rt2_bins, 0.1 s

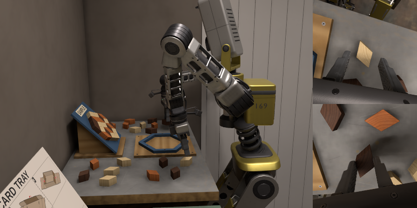R 318 -362 65, 1 0 -100, 25 -97 0, 32. L 225 103 67, -20 -4 -98, -16 99 -1, 54. Base. Camera 240 1313 538, 8 -97 -23, -100 -8 -2

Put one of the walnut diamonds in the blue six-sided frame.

0 127 137 136 128 128 127 188 128 128 128 128 128 128 130 128 128 128
